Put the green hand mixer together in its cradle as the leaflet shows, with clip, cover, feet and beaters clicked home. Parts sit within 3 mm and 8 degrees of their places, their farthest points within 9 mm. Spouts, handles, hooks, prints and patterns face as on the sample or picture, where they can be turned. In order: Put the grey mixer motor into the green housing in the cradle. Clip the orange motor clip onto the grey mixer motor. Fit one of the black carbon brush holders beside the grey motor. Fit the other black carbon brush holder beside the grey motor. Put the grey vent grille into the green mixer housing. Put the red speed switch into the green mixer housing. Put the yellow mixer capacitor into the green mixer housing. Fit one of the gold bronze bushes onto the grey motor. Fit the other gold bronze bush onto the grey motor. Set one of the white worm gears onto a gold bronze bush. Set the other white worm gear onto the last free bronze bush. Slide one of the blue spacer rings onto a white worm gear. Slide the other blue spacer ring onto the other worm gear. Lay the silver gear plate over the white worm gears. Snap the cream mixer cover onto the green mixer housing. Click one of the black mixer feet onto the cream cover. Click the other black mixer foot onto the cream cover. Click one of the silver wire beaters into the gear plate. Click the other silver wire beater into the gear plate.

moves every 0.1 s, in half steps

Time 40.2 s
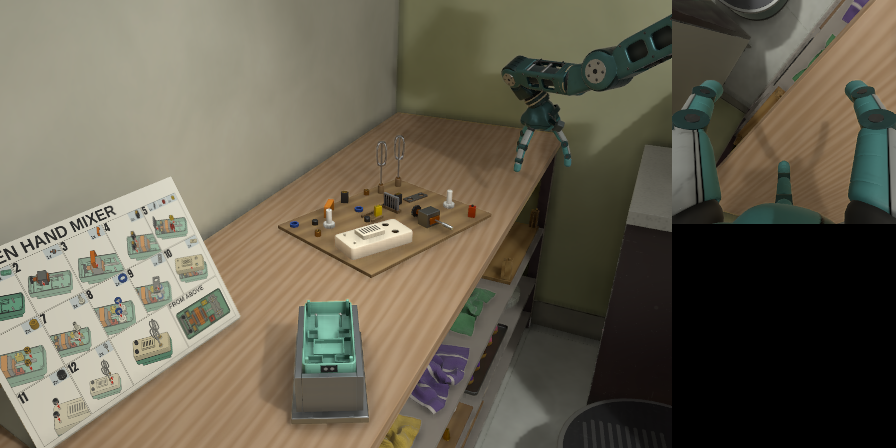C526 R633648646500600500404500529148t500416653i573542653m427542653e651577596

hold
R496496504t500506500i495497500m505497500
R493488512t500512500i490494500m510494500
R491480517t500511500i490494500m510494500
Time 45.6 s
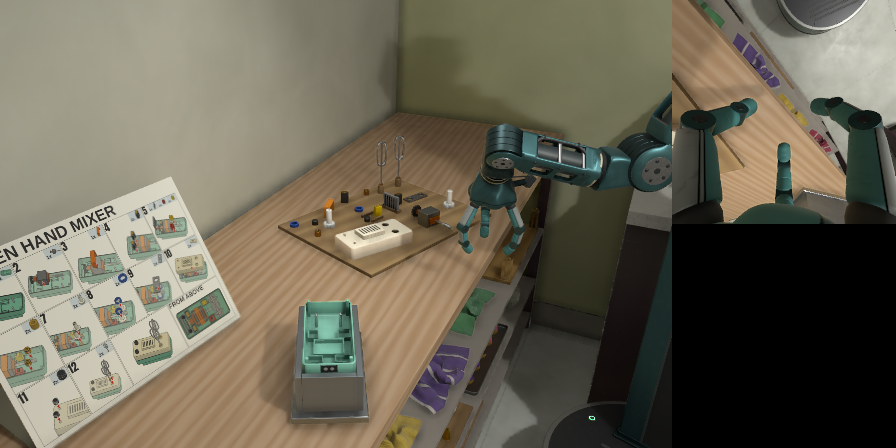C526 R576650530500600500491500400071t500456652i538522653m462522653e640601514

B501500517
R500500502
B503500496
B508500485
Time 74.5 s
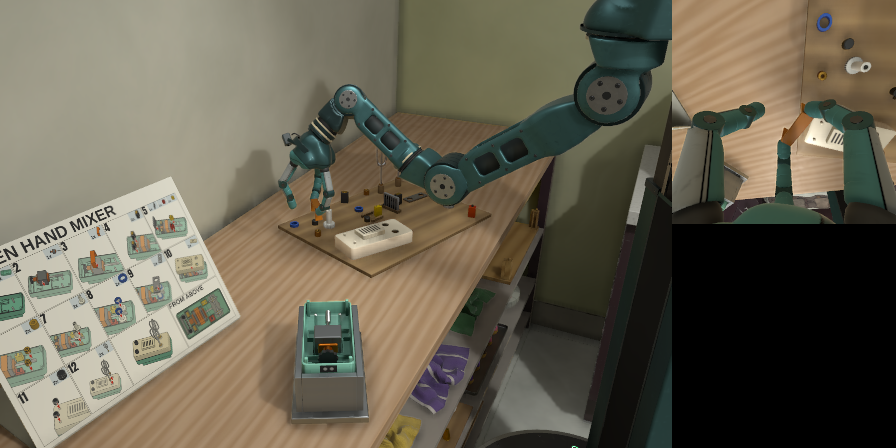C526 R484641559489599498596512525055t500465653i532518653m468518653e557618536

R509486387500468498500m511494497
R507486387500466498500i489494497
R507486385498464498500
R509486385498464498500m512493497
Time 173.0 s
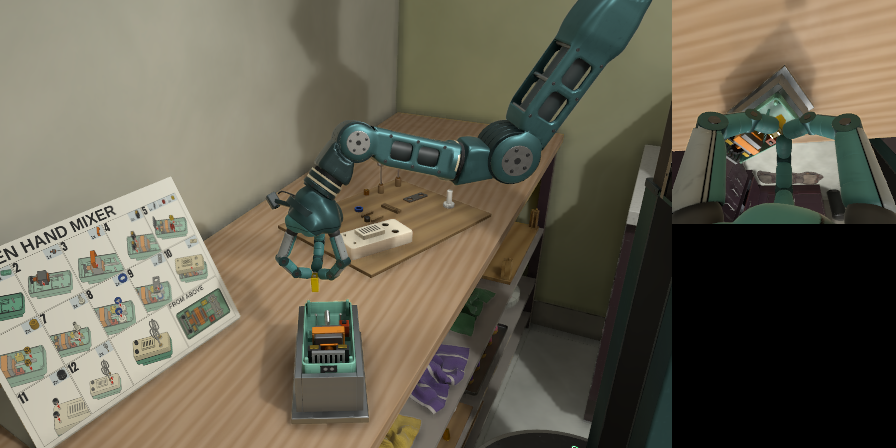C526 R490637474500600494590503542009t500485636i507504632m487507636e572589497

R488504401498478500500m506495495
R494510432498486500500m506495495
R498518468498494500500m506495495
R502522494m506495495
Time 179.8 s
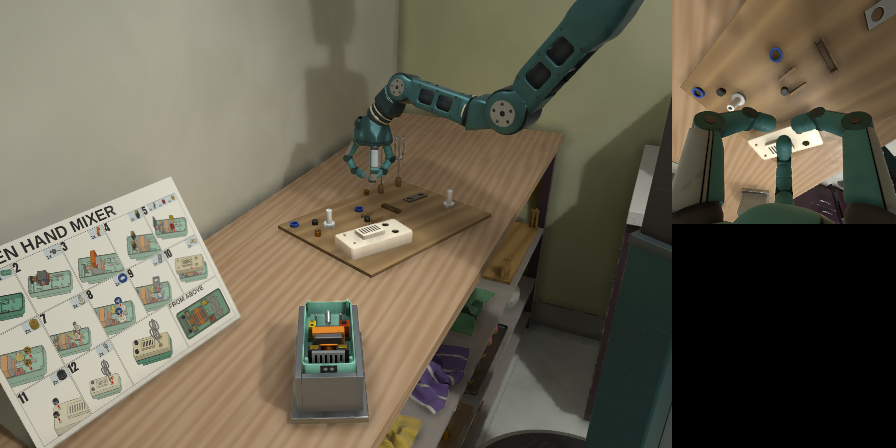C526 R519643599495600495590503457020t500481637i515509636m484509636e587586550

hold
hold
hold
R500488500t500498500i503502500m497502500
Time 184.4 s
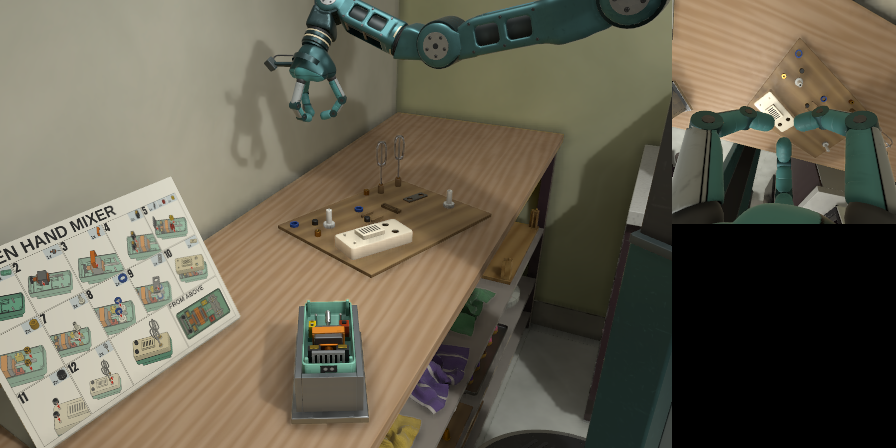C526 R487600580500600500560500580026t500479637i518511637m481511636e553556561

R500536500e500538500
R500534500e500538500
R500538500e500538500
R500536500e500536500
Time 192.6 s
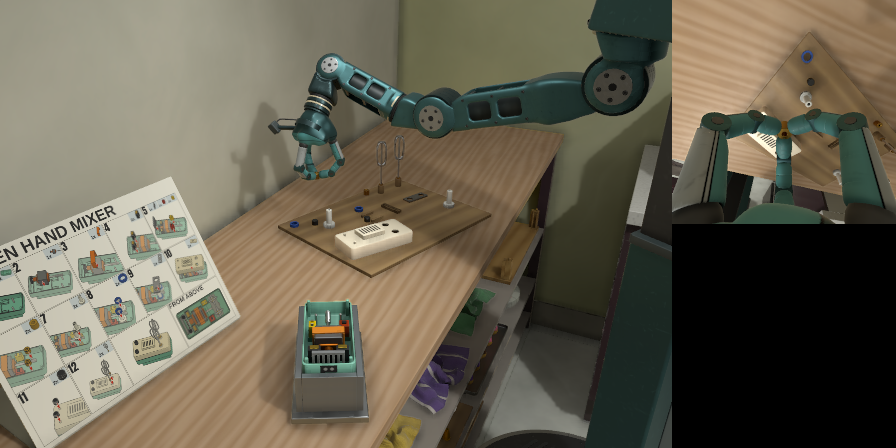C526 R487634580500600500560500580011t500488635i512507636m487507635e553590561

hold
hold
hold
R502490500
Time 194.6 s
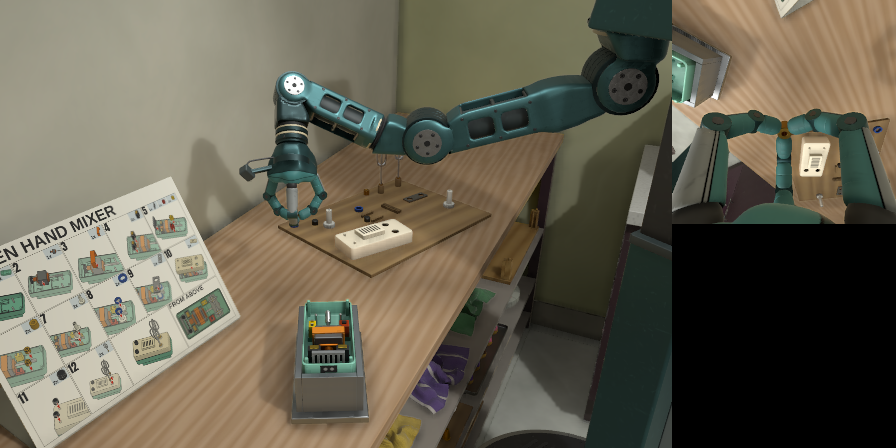C526 R479630513500600500496500600011t500487636i512507636m487507636e542591526

R509514391500466502500i495496496m505495496
R515516391500468502500i495496496m505495495
R519518393498468500500i495496496m505495495
R525520394498468500500i495496496m505495495
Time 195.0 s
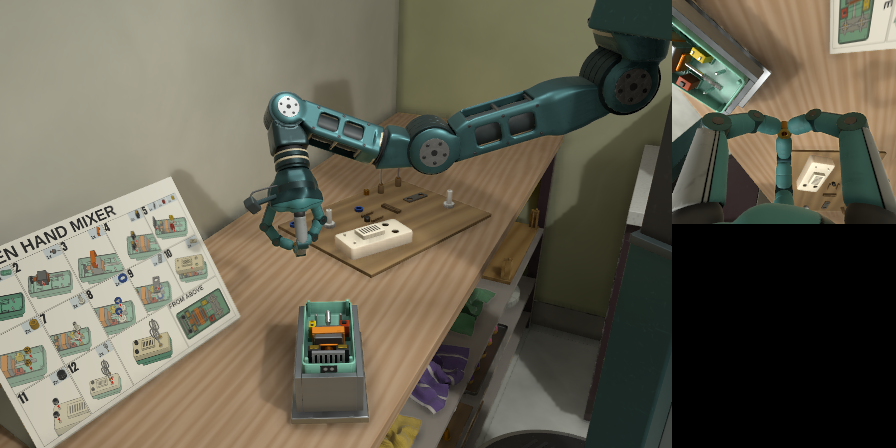C526 R482634491500600500473500596011t500487636i512507636m487507635e542591513

R529522396498468500500i495496496m505495496
R534528402500468500500i495496496m505495496
R532530412500470500500i495496496m505495496
R524534442498480500500i495496496m505495496
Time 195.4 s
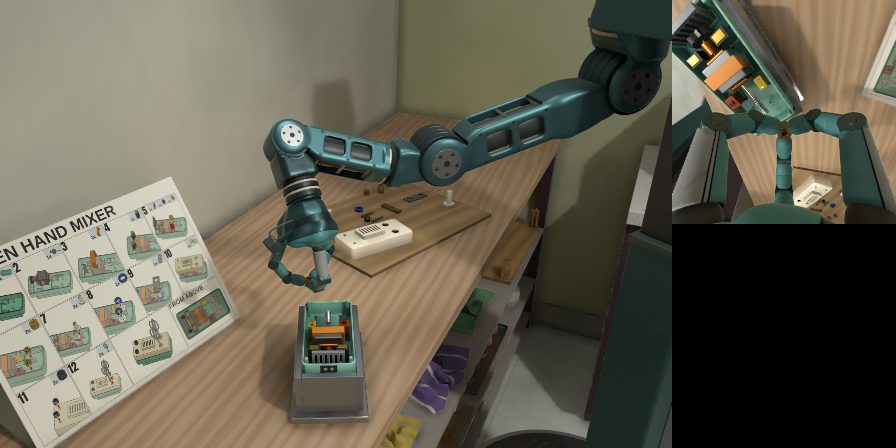C526 R488640470500600500452500587011t500487636i512507635m487507635e544592501

R512534475i495496497m505495496
R504532498i495496497m505495496
R500528502500500500500i495496497m505495496
R500516502i495496496m505495496
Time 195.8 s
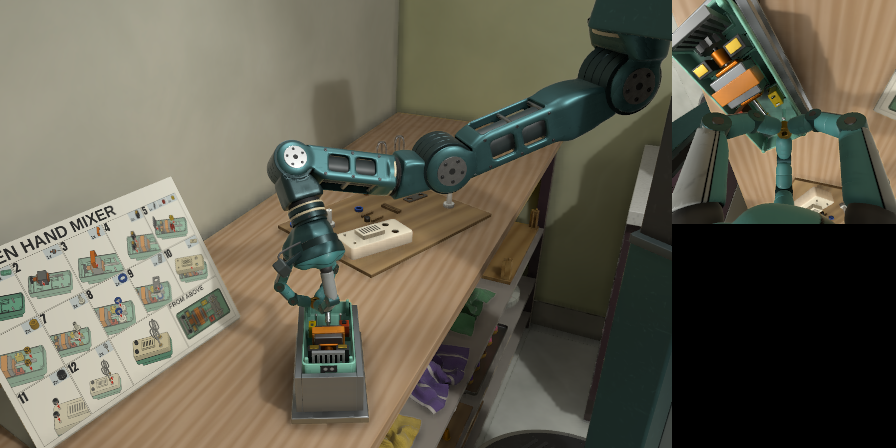C526 R490646467500600499448501586011t500487636i512507636m487507635e545594499

Ri495496496m505495496
Ri495496496m505495496
Rt500504498i495496496m505495496
Ri495496496m505495496
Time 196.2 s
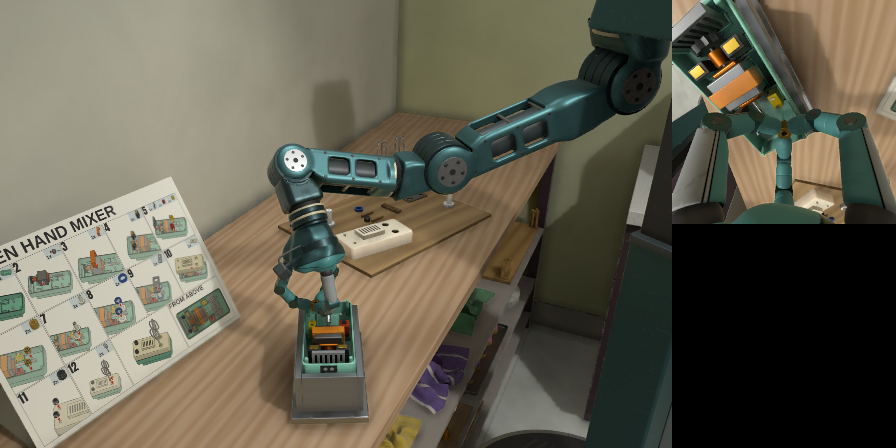C526 R490647467500600499448501586011t500487636i512507636m487507635e545594499

Ri495496496m505495496
R500504500i495496496m505495496
R502510500i495496496m505495496
R502516502498500502500i495496496m505495496
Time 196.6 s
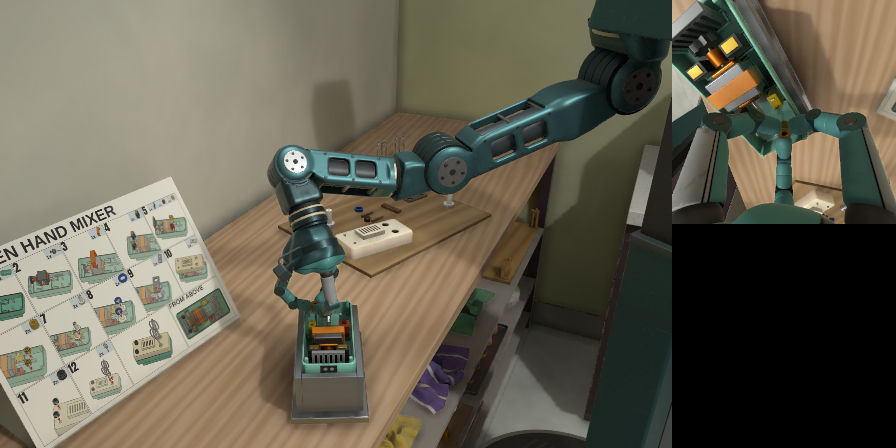C526 R490648467500600499448501586011t500488636i512507636m487507635e545594499

R502518502i495496496m505495496
R500516502i495496496m505495496
Ri495496496m505495496
R500504500i495496497m505495496
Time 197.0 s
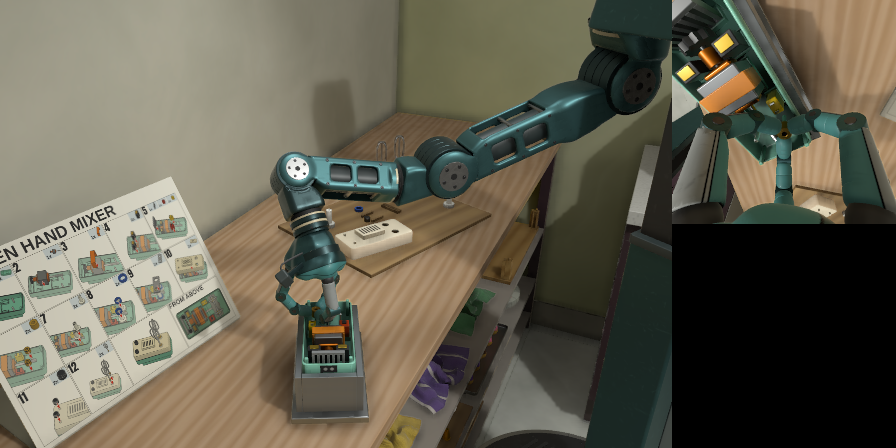C526 R490651467499600498448501586011t500488636i512507636m487507635e546596499

Ri495496497m505495496
Ri495496497m505495496
Rt500502499i498498498m503497498
Rt500500499i499500500m501500500
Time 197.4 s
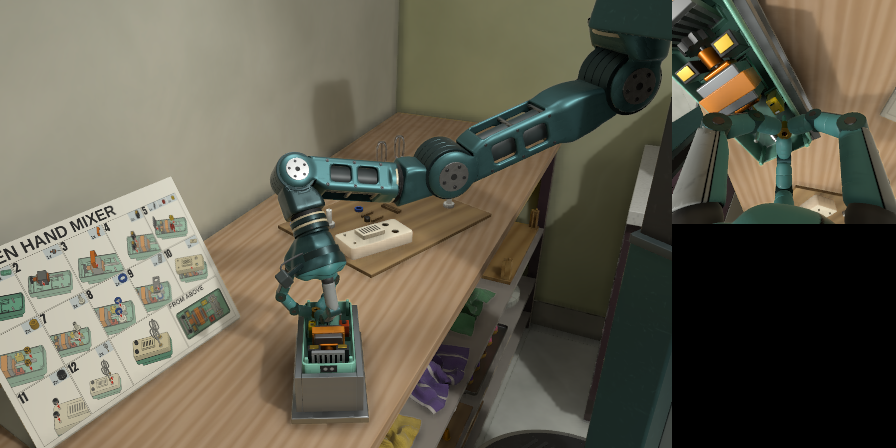C526 R490651467499600498448501586011t500488636i512507636m487508636e546597499

Rt500499500i501500500m499500500
Rt500498500i502501500m499501500
Rt500498500i502501500m498501500
Rt500497500i503502500
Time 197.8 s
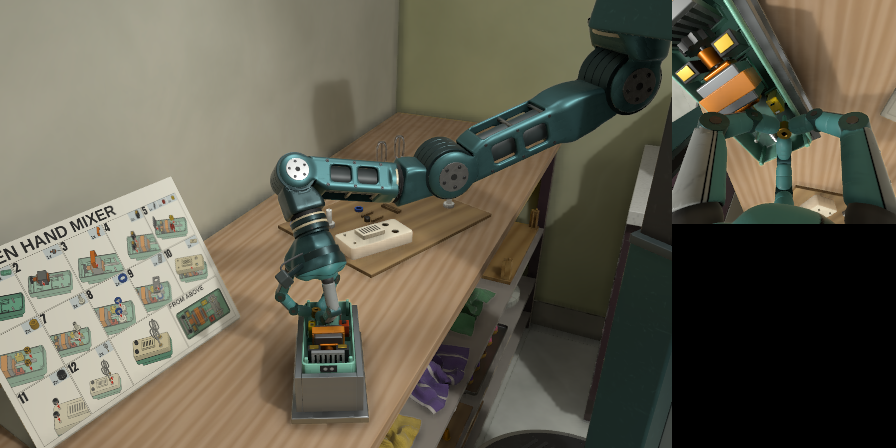C526 R490651467499600498448501586015t500485636i513508635m485509636e546597499

Rm498501500
Rt500499500i503502501m500500499
hold
Ri502501501
Ri502501501
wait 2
R500490500
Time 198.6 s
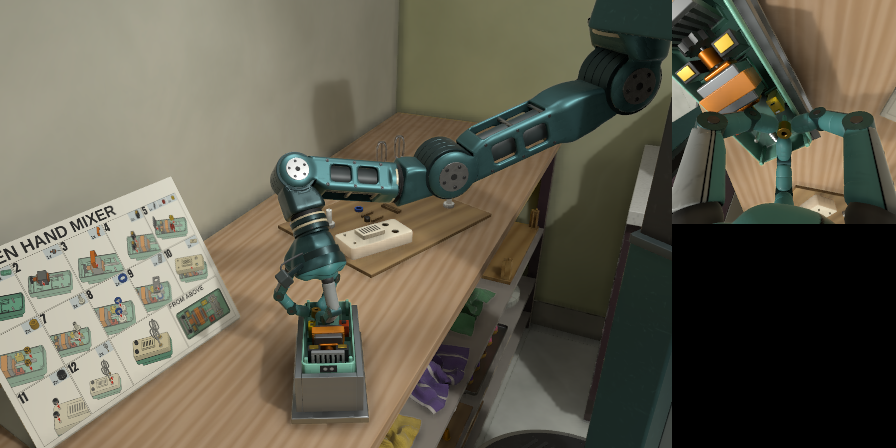C526 R490651467499600498448501586018t500484636i516509635m485509635e546597499

R500478500
R498466506500502500500t500499500i500500501m500500501
R495462518502506500500t500496500i502501500m498501501
R483466551504516498500t500495500i502501500m497502501
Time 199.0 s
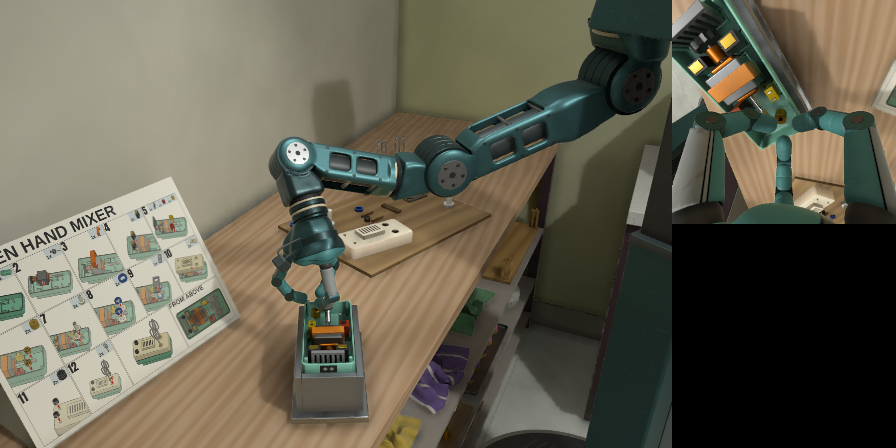C526 R489644470499600499451500587021t500481636i517510636m484509636e545596500

R473472584504528498500
R469476606504534498500
R473480610504536498500
R477478612504536498500
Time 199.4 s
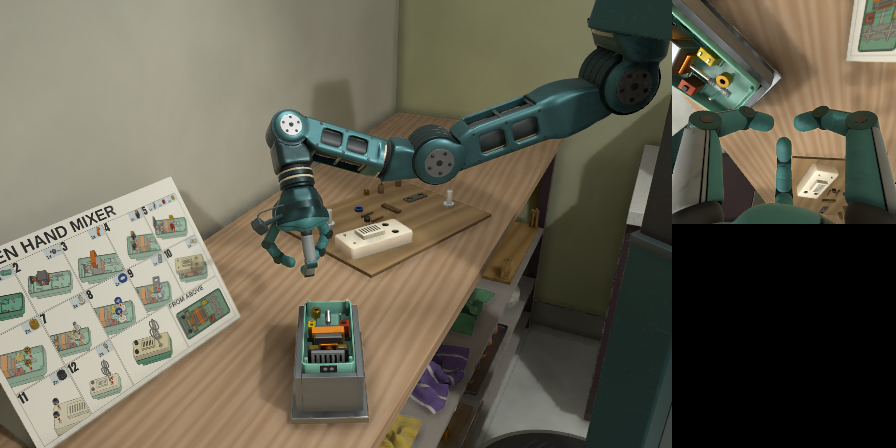C526 R483639491501600502474499596026t500479636i518511636m482511636e543595511

R483482611506536500500
R489482613506536500500
R493484613506534500500
R497484614504534500500
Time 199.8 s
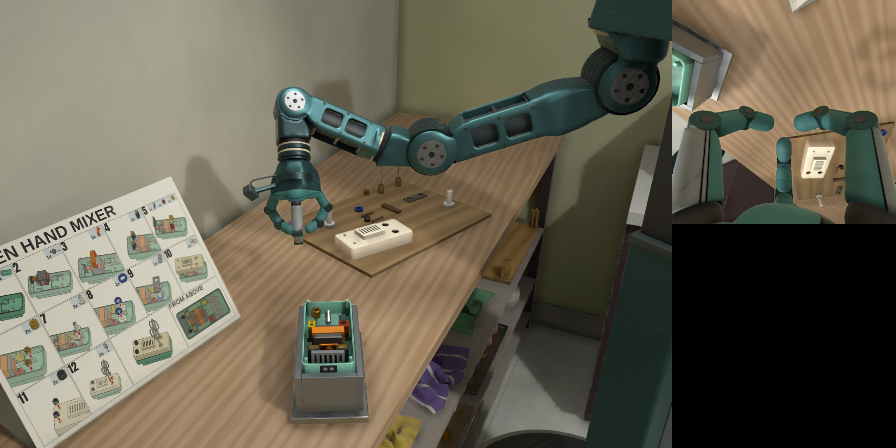C526 R481635515502600505499495600026t500479636i518511636m482511636e543595523

R503486612506536500500
R509488614506536500500
R513488611506534500500
R517488613506534500500
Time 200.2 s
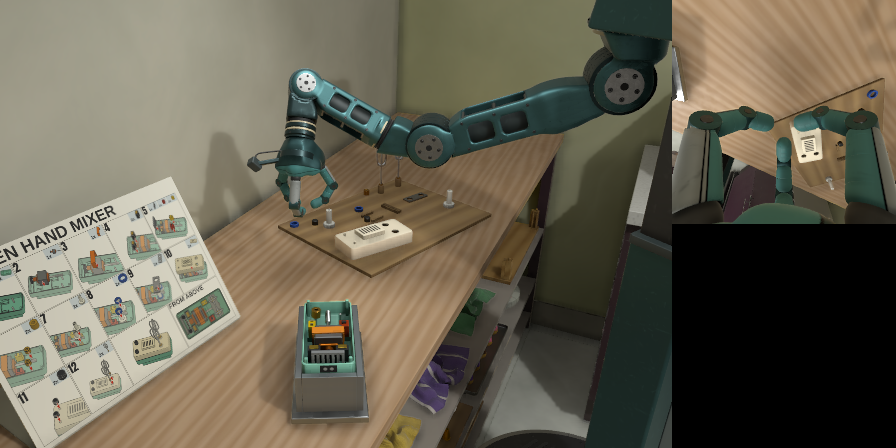C526 R483633538504600507524492597026t500479636i518511636m482511636e545597536

R523490611506536500500
R527490610506536500500
R533492608506534502500
R537492608506534502500
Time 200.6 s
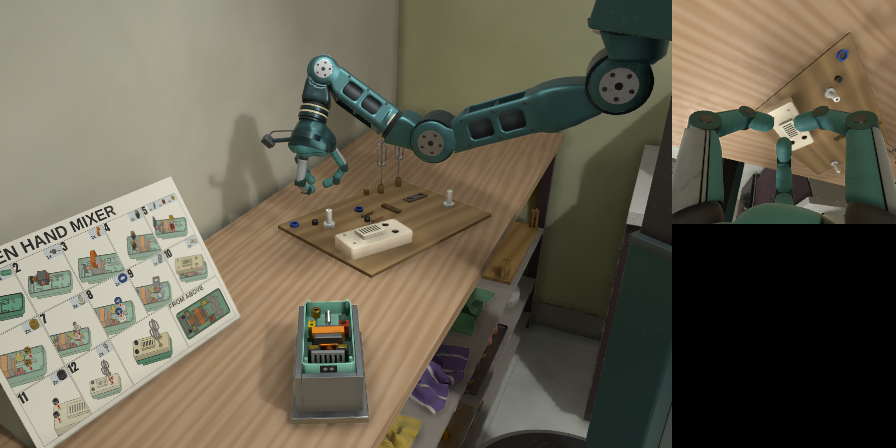C526 R489631561506599510548488587026t500479636i518511636m482511636e550598547

R541492606506534502500
R543492605508536501500
R545494605508536501500
R541494608506536502500
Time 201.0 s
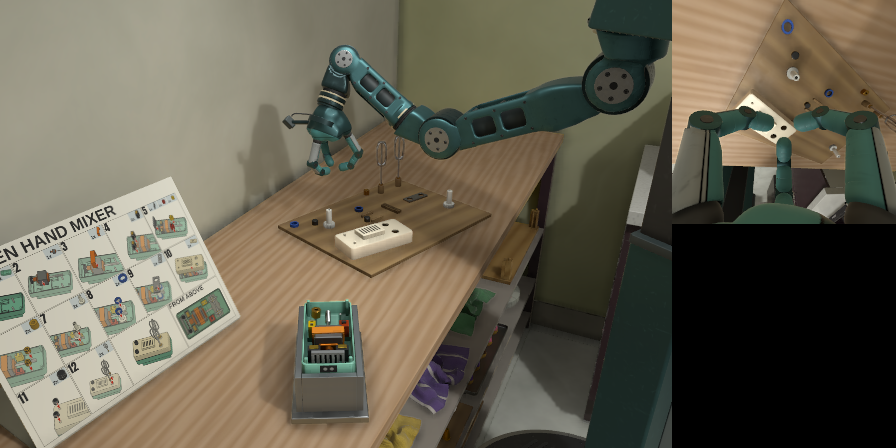C526 R497630581507599513566486573026t500479636i518511636m482511636e556601557

R537492608504534502500
R533492610506534504500
R531496610506534504500
R529496610506532504500
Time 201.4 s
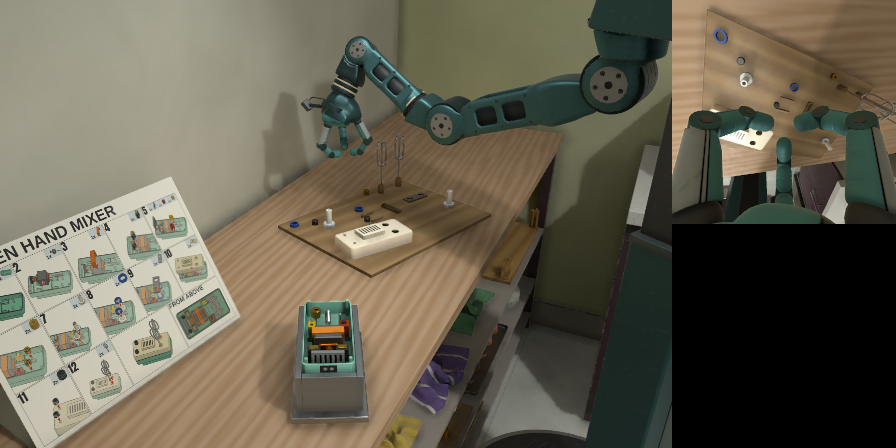C526 R505628607509599514585485551026t500479636i518511636m482511636e561597568

R529496610506530504500
R533496608508528503500
R539498608508528503500
R547500603508528501500
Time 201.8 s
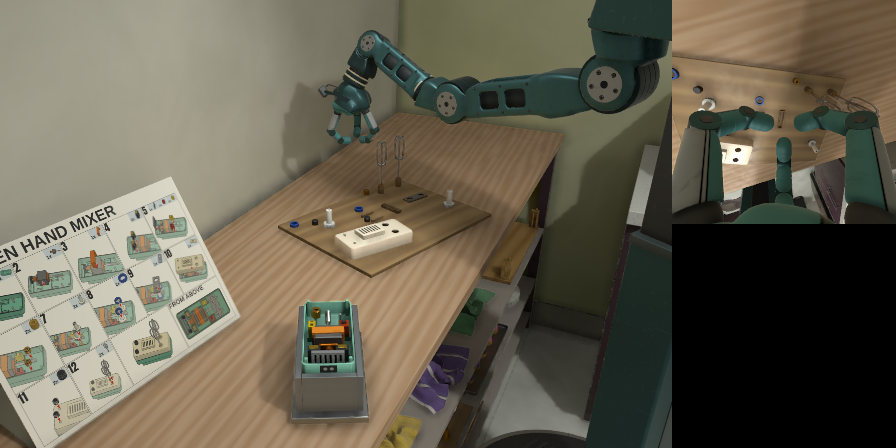C526 R513628629510598516594485532026t500479636i518511636m482511636e566589578

R550502595508526501500
R536510566508516501500
R518518535506508500500
R505522512
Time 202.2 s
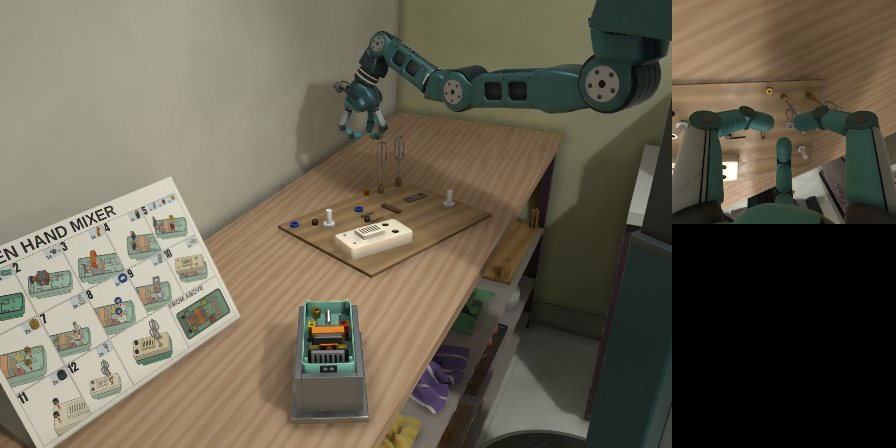C526 R520630642512597519596484521026t500479636i518511636m482511636e570584584

R500518502
R500512498
hold
hold
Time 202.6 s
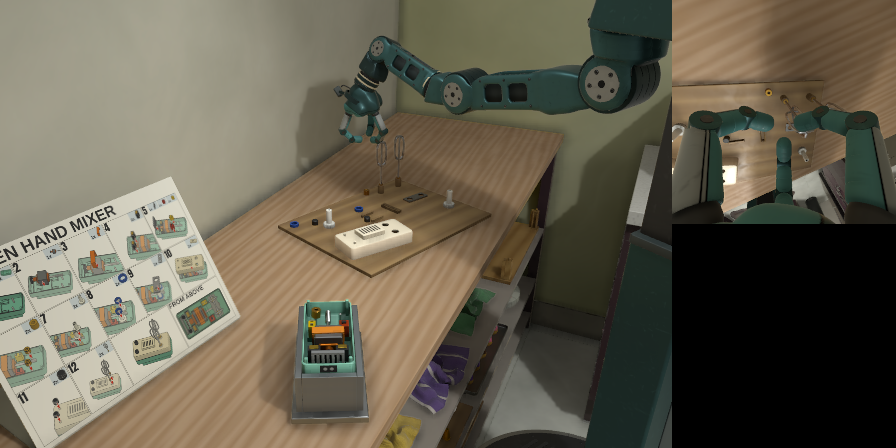C526 R520632642512597520596484521026t500479636i518511636m482511636e571585583

hold
R498500500
R498508500e500506500
R500520500e500520500
R502536500e500536500
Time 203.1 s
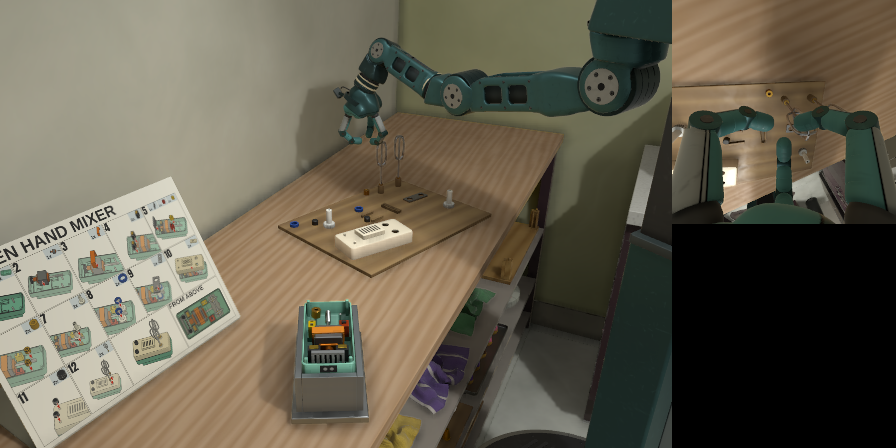C526 R519634641512597520596484521026t500479636i518511636m482511636e570587583

R500546500e500544500
R500554500e500548500
R500550500e500546500
R500544500e500542500
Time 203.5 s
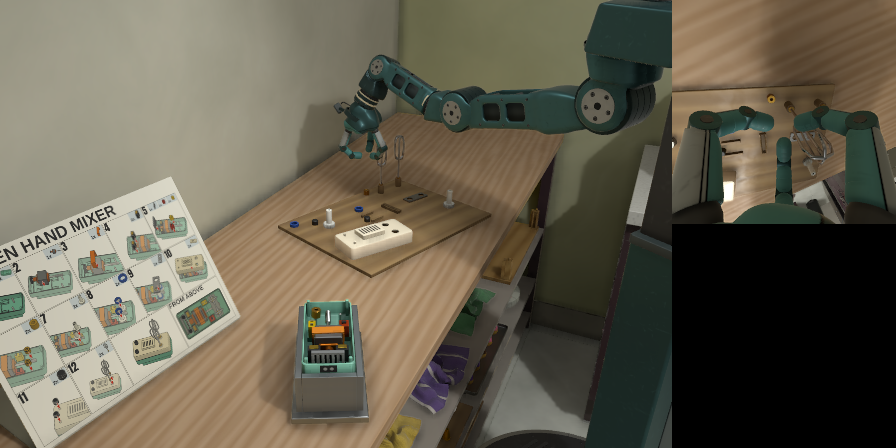C526 R520645641512597520596484521026t500479636i518511636m482511636e571596583

R500540500e500540500
R500536500e500538500
R500540500e500540500
R500538500e500540500
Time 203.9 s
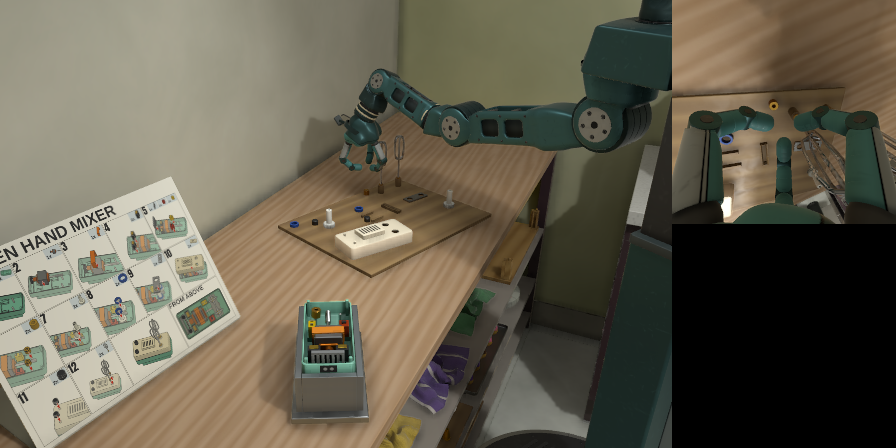C526 R520653642512597520596484521026t500479636i518511636m482511636e571605583

R500538500e500540500
R500538500e500540500
R500536500e500538502
R500526500e500534502
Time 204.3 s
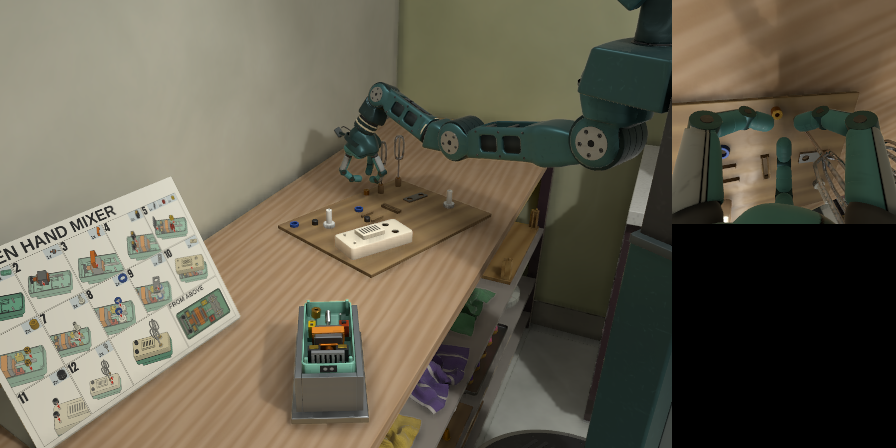C526 R520661642512597520596484521026t500479636i518511636m482511636e571613583

hold
hold
hold
hold
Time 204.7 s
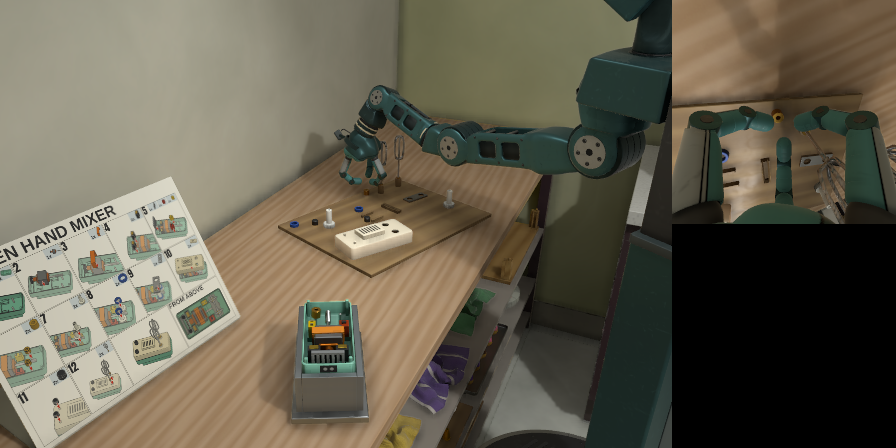C526 R520662642512597520596484521026t500479636i518511636m482511636e570615583

hold
R500512500
R500522498498500500500
R500530498
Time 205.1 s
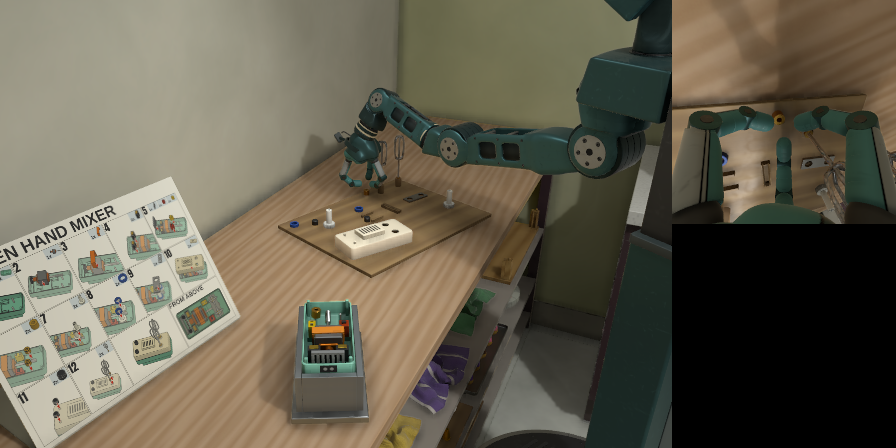C526 R520665641512597519596484521026t500479636i518511636m482511636e571616583

R500530500
R500528500
R500524500
R498514500
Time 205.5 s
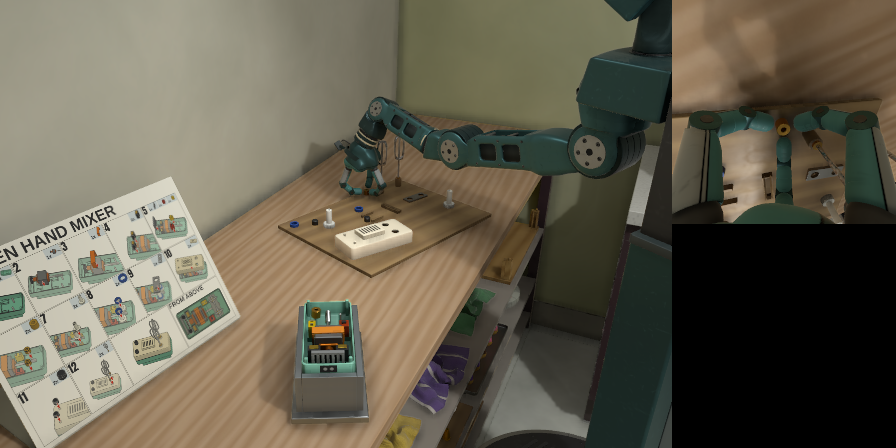C526 R519670641512597519596484521026t500479636i518511636m482511636e571617583

hold
hold
Rt500503500i498499500m502499500
Rt500505500i496498500m504498500
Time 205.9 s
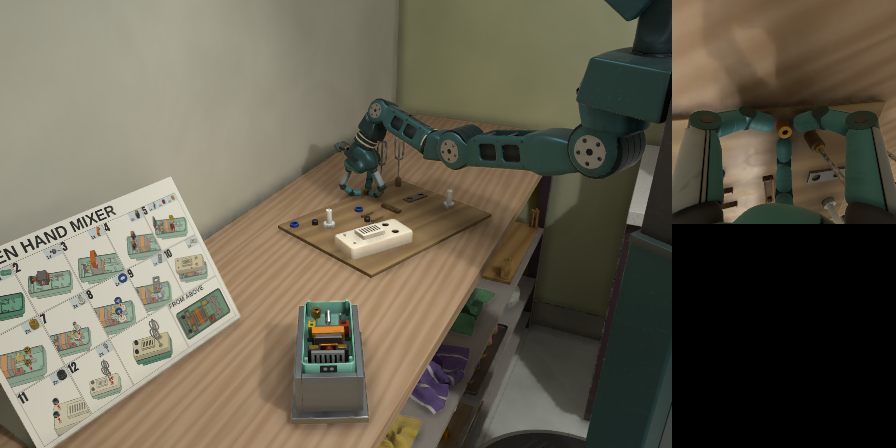C526 R519671641512597519596484521026t500479636i518511636m482511636e571617583

hold
Rt500504500i496498500m504498500
Rt500503500i496498500m504498500
Rt500503500i496498500m504498500
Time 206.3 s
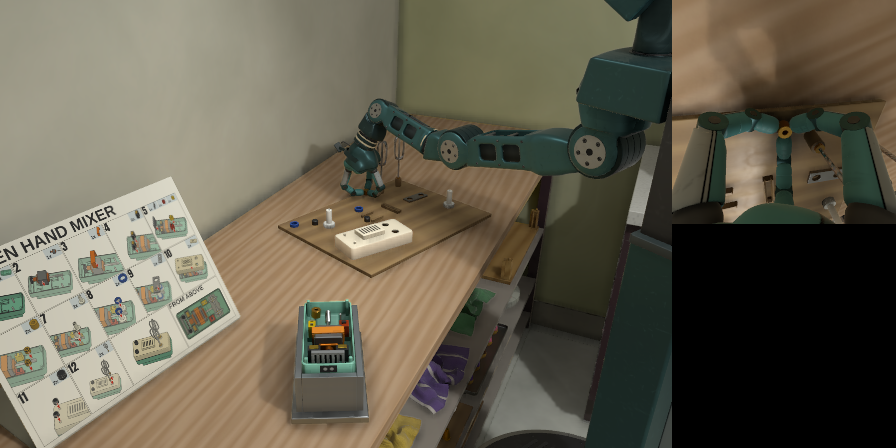C526 R519671641512597519596484521015t500485636i514508636m486508637e571617583

Rt500503500i496498500m504497500
Rt500500499i499499499m502499499
Rt500501498i496498496m504498496
Rt500503497i493496494m506496494
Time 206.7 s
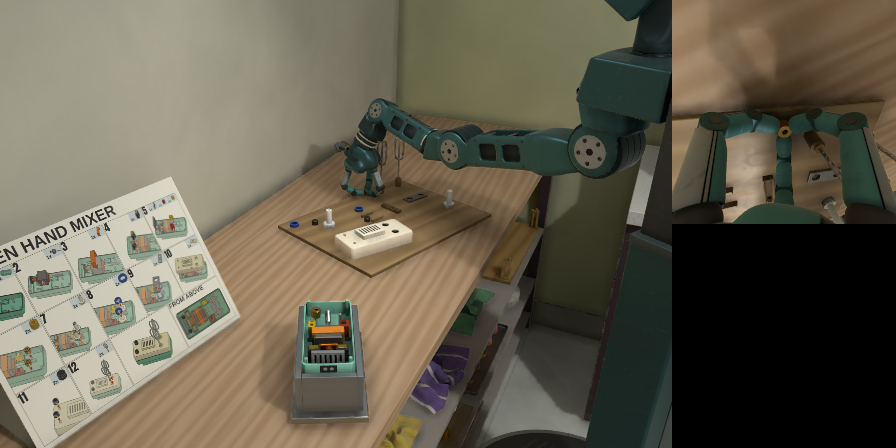C526 R519671641512597519596484521012t500485636i513507636m488507637e571617583

R500498500
R502486500t500504498i494497497
R502474500
R500468500
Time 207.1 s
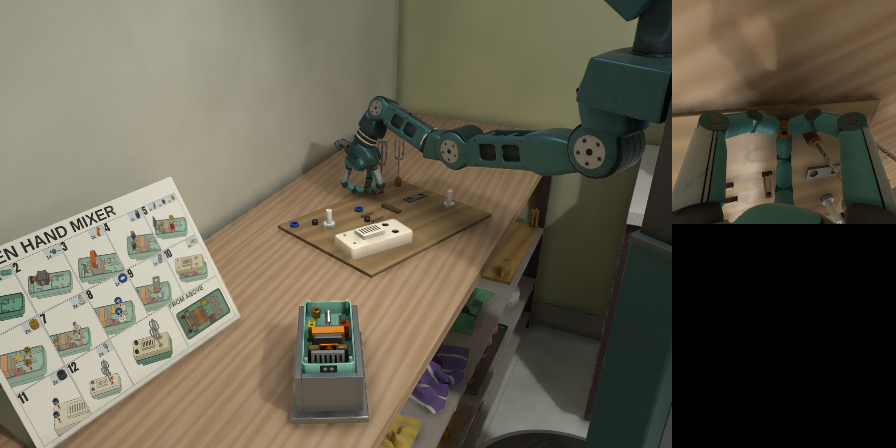C526 R519669641512597519596484521011t500486635i512507635m488507636e571617583

R500468500
R500478498
hold
R500500500
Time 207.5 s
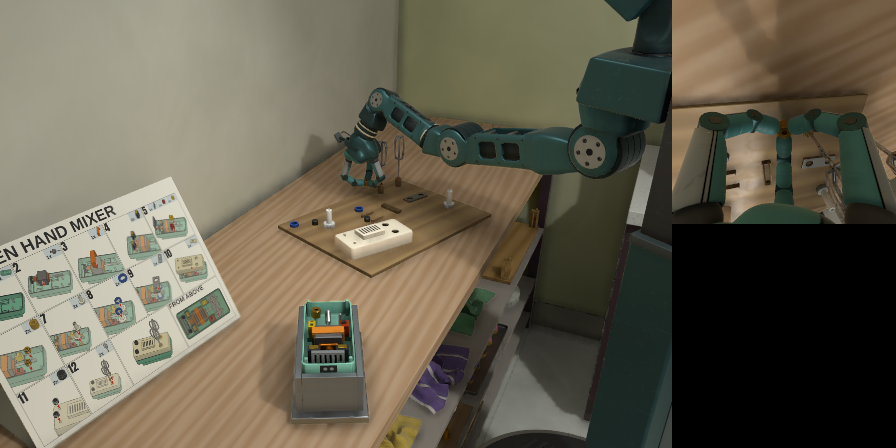C526 R519664641512597519596484521011t500486635i512507635m488507636e571616583

hold
hold
hold
R500498500
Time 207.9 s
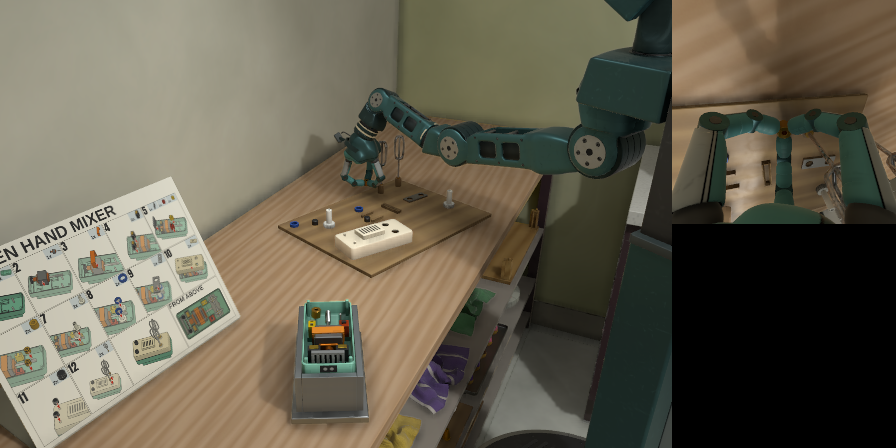C526 R519664641512597519596484521011t500486635i512507635m488507636e571615583

R500492500e500494500
R500480500e500482500
R500464500e500468500
R500450500e500458500
